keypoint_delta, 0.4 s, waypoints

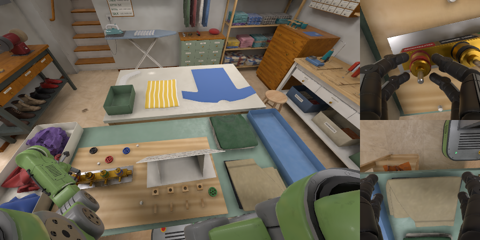R 487 664 46, 0 100 0, -99 0 -10, 126, tips 18 -74 147, 18 74 147, -18 74 147, -18 -74 147. L -595 758 230, 0 100 0, 100 0 -9, 34, tips 18 25 146, 18 -25 146, -18 -25 146, -18 24 146. Base. Camera 850, 0 76 65, 100 0 0

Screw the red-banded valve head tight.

R500500500500500500500500500i500500500m500500500r500500500 L501500500489501500507500500t500495500i500504500m500505500r500495500 B500500500
